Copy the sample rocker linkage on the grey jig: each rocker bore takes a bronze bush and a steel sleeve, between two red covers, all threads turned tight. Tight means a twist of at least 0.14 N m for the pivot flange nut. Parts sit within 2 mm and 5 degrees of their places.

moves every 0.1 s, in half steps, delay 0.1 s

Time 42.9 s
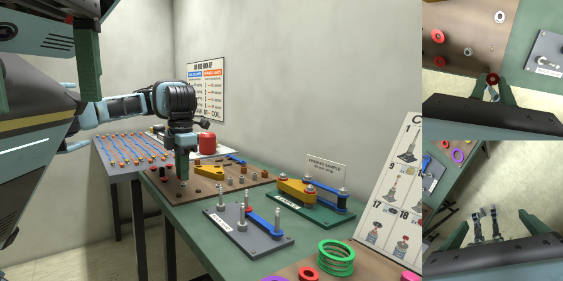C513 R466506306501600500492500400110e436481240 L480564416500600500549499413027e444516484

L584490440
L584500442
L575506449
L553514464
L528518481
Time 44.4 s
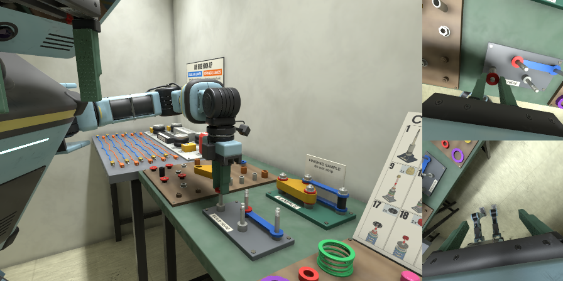C513 R466506306501600501492501400110e436481240 L505567398500600500548499413027e464515464

L500544500e500516502
L500528500498500498500e500510500
L500516500
hold
hold
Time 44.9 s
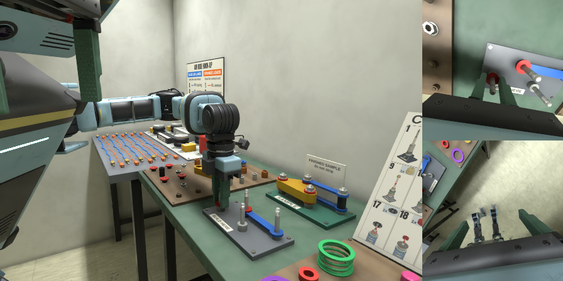C513 R466506306500600500492501400110e436481240 L505576398501600499548498413027e464519464

hold
L500500500502500500510
L500500500502500500509
L500500500
hold
L500492500
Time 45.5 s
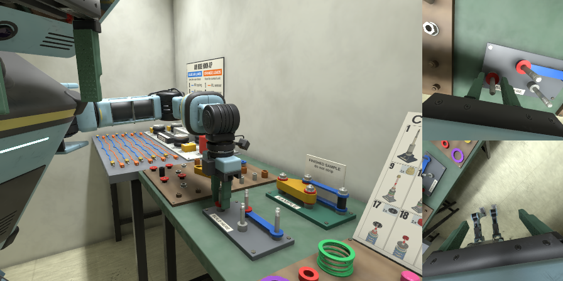C513 R466506306500600501492501400110e436481240 L505576398501600500548499413036e464519464

L500482500
L500464500
L500442500
L497436506500500500504
L492448515
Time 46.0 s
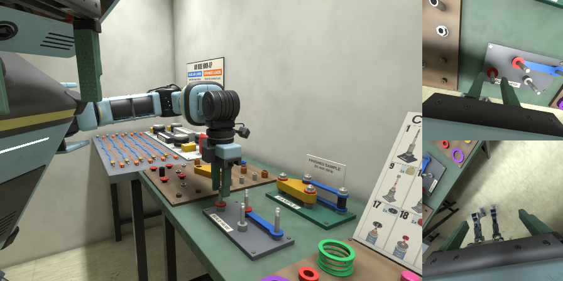C513 R466506306500600500492501400110e436481240 L505566398501600500548499413037e464516464

L482464534
L467480558
L454492577
Re500500502 L451498587e431502570
L449500590
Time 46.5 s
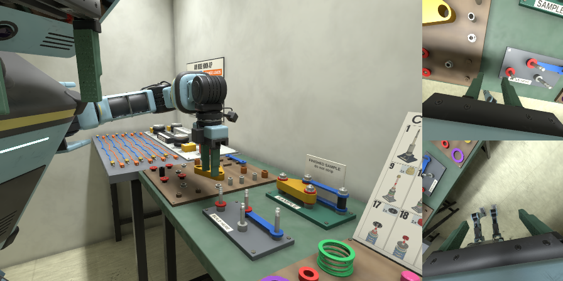C513 R466506306500600501492501400110e436481240 L496559413501600500548499412040e455514474

L449498590
L449498590500500502500
L449500590
L449506590
L449512588
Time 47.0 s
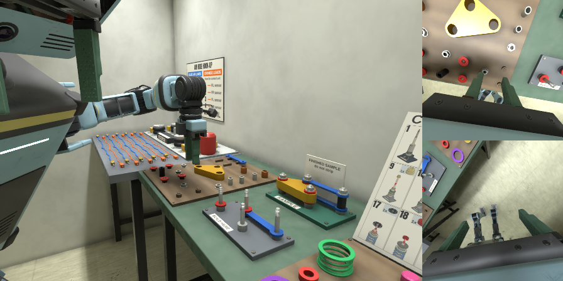C513 R466506306500600501492501400110e436481240 L482559438501600499548499413040e432517492

L456524577
L466538560
L477542540
L490534519
L497522506
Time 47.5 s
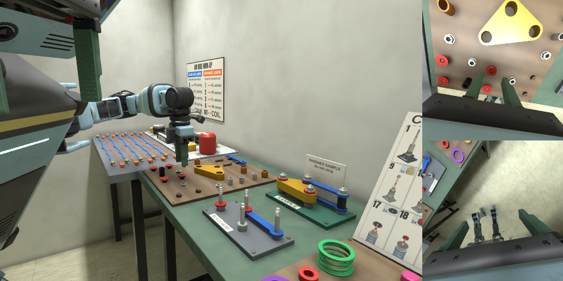C513 R466506306500600501492501400110e436481240 L473568454501600499548499413040e411522499

L500510500
hold
hold
L500508500
L500518500
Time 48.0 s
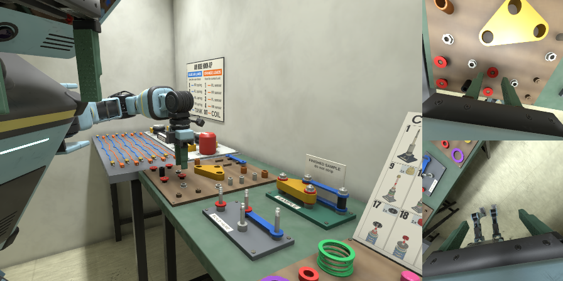C513 R466506306500600501492501400110e436481240 L473570454501600500548499413040e410523499

L500526500
L500528500
L500526500
L500520500
L500512500
